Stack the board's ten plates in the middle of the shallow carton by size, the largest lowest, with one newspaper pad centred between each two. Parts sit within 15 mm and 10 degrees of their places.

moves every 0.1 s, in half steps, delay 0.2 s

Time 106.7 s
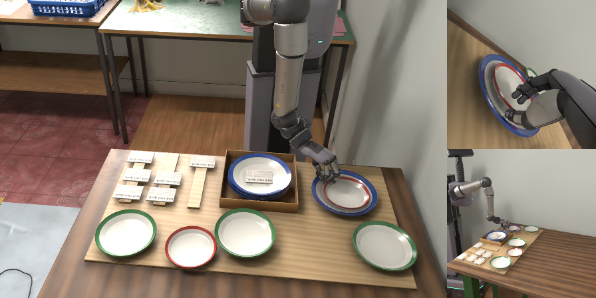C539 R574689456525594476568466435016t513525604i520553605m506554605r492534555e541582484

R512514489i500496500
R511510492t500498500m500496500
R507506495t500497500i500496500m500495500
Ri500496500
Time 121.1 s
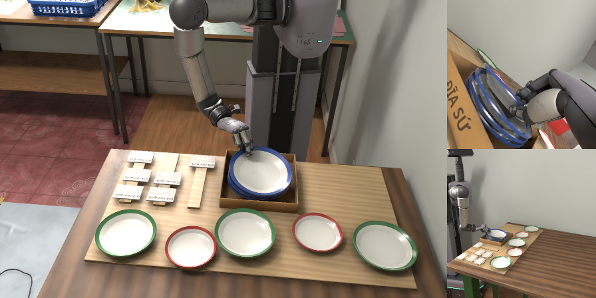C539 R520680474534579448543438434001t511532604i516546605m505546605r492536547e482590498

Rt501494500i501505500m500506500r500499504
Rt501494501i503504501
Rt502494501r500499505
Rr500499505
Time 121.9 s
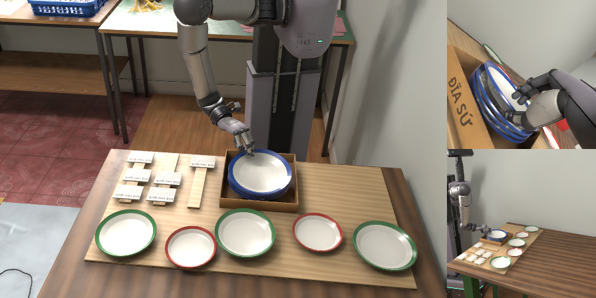C539 R520680474531582452545443431018t513523604i519553606m505553605r492534555e485587497

hold
R494502509t501501501
R487502517
R480506524t500502500
R481506528
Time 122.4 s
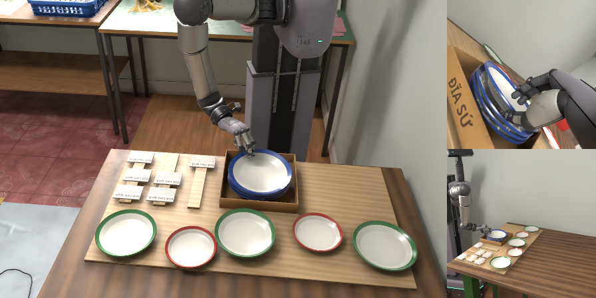C539 R520680474531582452545443431018t513523604i520553606m505554605r492534555e485587497

R486492523
R490474514500502500500t499496500i500504500m501504500
R493468505507510505500t499488500i500513500m501512500
R488476500516522509500t500480500i500520500m500520500
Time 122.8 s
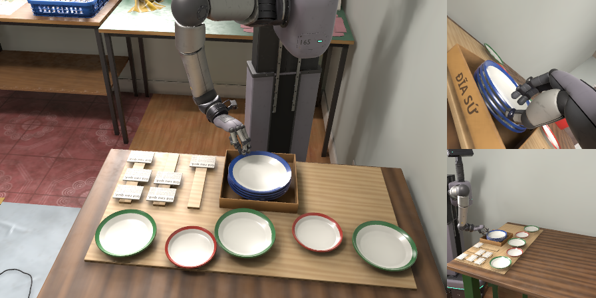C539 R517681478531582452545443431016t513525605i520553606m505554605r492534555e483587498

R478488500523530514500t500482500i500518500m500518501
R469496500527534513500m500511500
R464500501527534513500
R462506501529534511500
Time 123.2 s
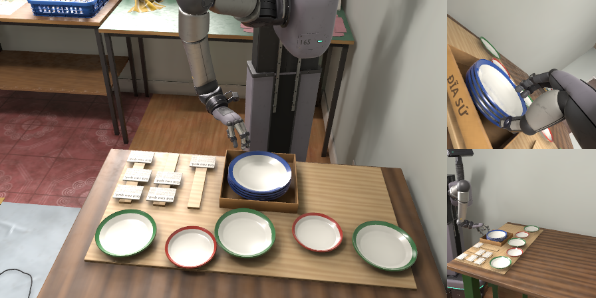C539 R514676479524586455540449423051t513508605i520571606m505571605r492534555e487580498

R464510501528534509500
R463514499528534509500
R465518499530534506500
R465520499530534506500
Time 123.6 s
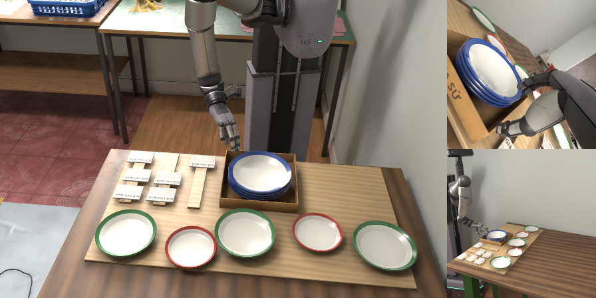C539 R507677479510594467526465410060t513503605i520575606m505575605r492534555e492573498

R465522499529534505500
R465522499529534503500
R471522497531532500500
R479518498529532501500
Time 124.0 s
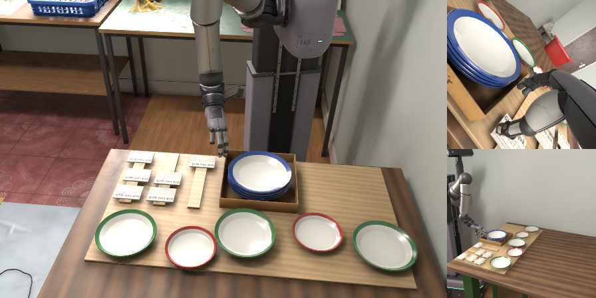C539 R501680479502598482508482402060t513503605i520575606m506576605r492534555e496569498

R489510498520522500500
hold
R500502500
hold
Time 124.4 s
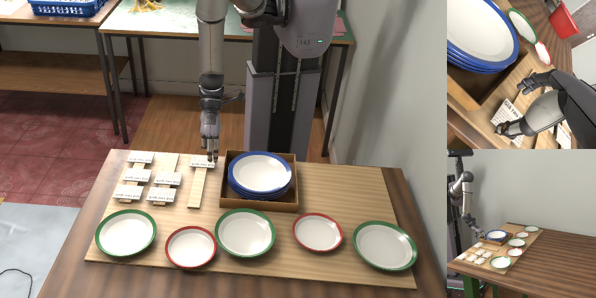C539 R497683479500600498491498400060t513503605i520575606m506576605r492534555e500567497

R500502500
hold
hold
R500502500
R498504500
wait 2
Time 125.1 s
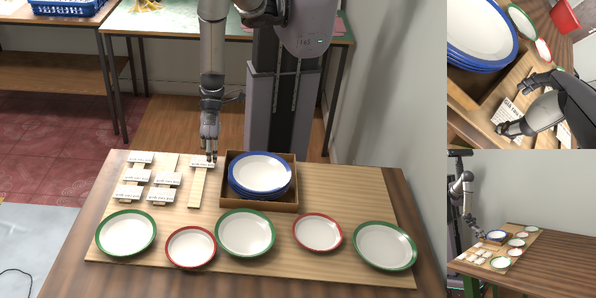C539 R496683479500600500489500401060t513503605i520575606m506576605r492534555e501567497

hold
hold
R500524500
R500546500
R498556502
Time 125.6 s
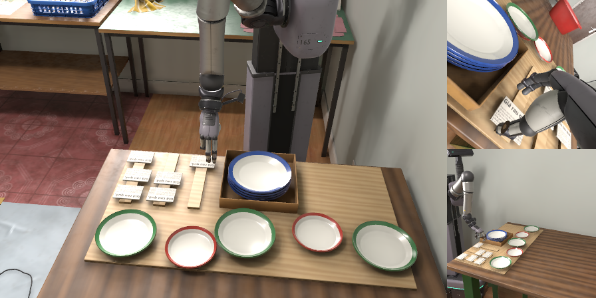C539 R496683479500600500489500401060t513503605i520575606m506576605r492534555e500567497

R496550503t500503500i500497500m500496500
R496530503t500509500i500491500m500495500
R498516500i500495500m500495500
Rt500503500i500497500m500495500
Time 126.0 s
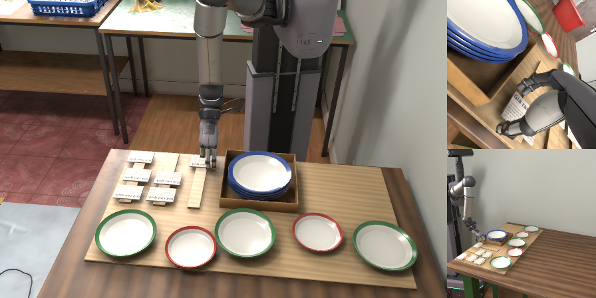C539 R496691480500600500489500401057t513504605i520574606m505574605r492534555e498574493

Rt500498500m499500500
R500502500t500501500i500498500m500499500r500500499
Rr500500498
Rt500503500
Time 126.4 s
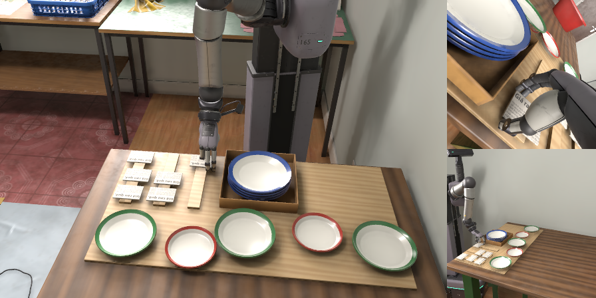C539 R495692479500600499489499401050t512508605i520570606m506570605r492534555e497576493

Rm499498500r500500498
R502498500t500503500i500498500r500501498
R500490500
R500474500
